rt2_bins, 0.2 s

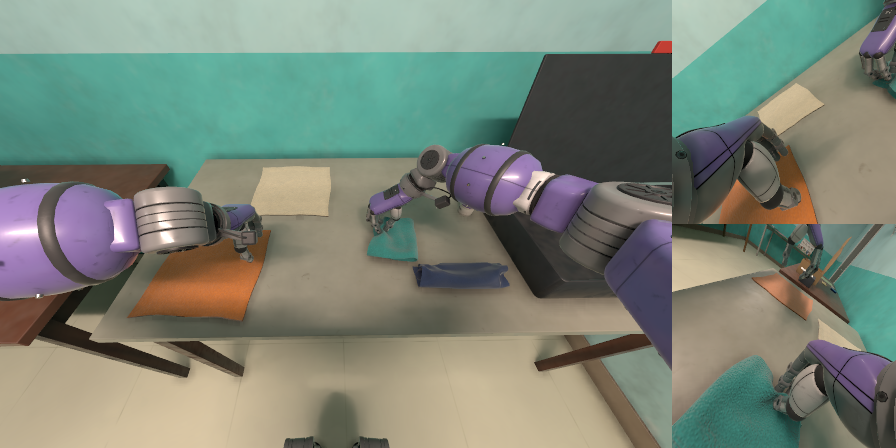R 568 -127 37, 0 -5 -100, 3 100 -5, 4, tips 15 34 124, 21 53 126, 3 54 125, -13 47 122. L 449 181 124, 1 0 -100, -100 0 -1, 50, tips 15 -15 124, 21 -79 125, 4 -79 125, -13 -80 122. Base. Head 0 49. Camera 162 0 518, 66 0 -75, 0 -100 0

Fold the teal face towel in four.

0 129 127 134 128 128 125 255 128 129 128 128 127 128 128 127 128 128 128 128 128 128 128 128 128 128 123 128 128 128 128 128 128 128 128 128 128 128 128 128 128 128 128 128
